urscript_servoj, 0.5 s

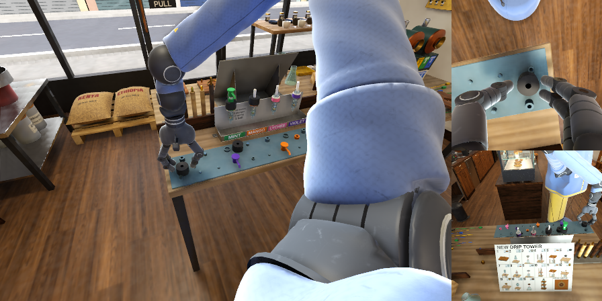R joints -42 136 31 129 -53 12 112, 598 -318 849, 1 2 -100, 65 76 2, 51, tips 0 -38 177, 15 36 178, -15 36 178. Torso joints 550. Base. Camera 115 -65 1374, 53 -53 -66, -70 -71 0
servoj([-0.7328, 2.3764, 0.5386, 2.2483, -0.9171, 0.2154, 1.9565])
rq_move(169)
set_thumb([0.000, -0.038, 0.177])
set_index([0.015, 0.036, 0.178])
set_middle([-0.015, 0.036, 0.178])
set_torso([0.550])
set_base([0.000, 0.000, 0.0000])

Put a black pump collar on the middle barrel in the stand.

servoj([-0.7589, 2.3778, 0.5327, 2.2473, -0.9021, 0.1869, 1.9563])
set_thumb([0.000, -0.037, 0.177])
set_middle([-0.015, 0.037, 0.178])
set_base([0.000, 0.000, -0.0001])
